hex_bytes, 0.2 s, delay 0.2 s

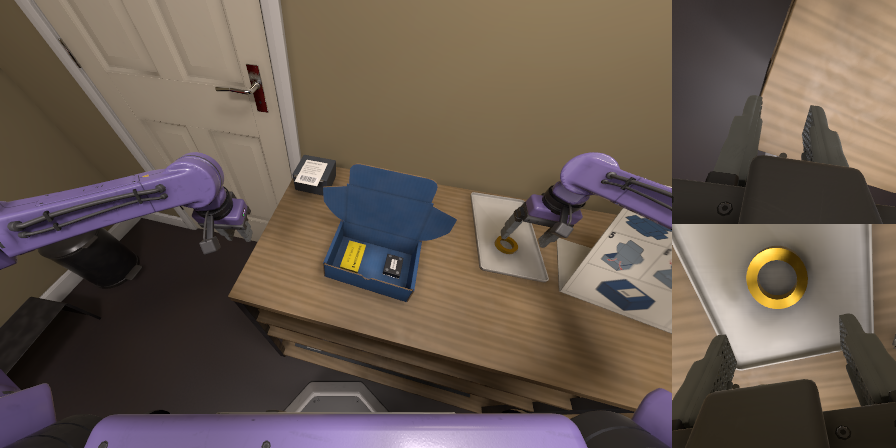R 489 534 376, -1 100 0, 96 1 -29, 82. L -233 491 353, 1 98 17, 100 0 -7, 34. Base. Head 0 52. Camera 624, 0 79 62, 100 0 0

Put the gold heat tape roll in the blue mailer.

8828028B08047FD738213800800800800800800A3D800800800800800
